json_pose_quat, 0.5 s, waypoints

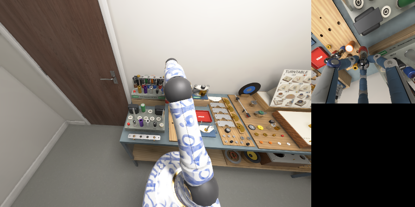R 614 92 1057, 1 -1 -100, 87 50 1, 21, tips 0 -19 145, 17 10 146, -15 9 146. Base. Head 3 48. Camera 19 156 1613, 67 4 -74, 5 -100 0
{"arm": {"position": [0.614, 0.092, 1.057], "rotation": [0.005, 0.500, 0.866, 0.000], "gripper": 0.021, "thumb": [0.000, -0.019, 0.145], "index": [0.017, 0.010, 0.146], "middle": [-0.015, 0.009, 0.146]}, "base": [0.000, 0.000, 0.000], "head": [0.055, 0.837]}

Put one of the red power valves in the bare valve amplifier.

{"arm": {"position": [0.533, 0.147, 1.109], "rotation": [0.002, 0.426, 0.905, -0.002], "gripper": 0.007, "thumb": [0.000, 0.008, 0.129], "index": [-0.016, -0.009, 0.120], "middle": [0.016, -0.010, 0.120]}}
